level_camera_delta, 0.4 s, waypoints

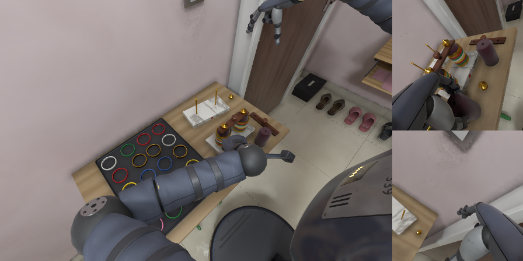R 225 322 630, 0 100 0, -65 0 76, 96, tips 15 -12 123, 24 105 124, 6 106 125, -10 40 66, -22 39 60. L 123 563 279, 0 100 0, 2 0 -100, 40, tips 15 -18 124, 24 -73 125, 6 -74 125, -10 -40 62, -21 -40 56. Base. Camera 645, -3 82 57, 100 3 0

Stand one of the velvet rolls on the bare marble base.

R500500500500500500500t500500500i500500500m499500500r500500500l501500500 L497419520500501500485t501479496i499511498m500511497r500499495l500499497 B500500500
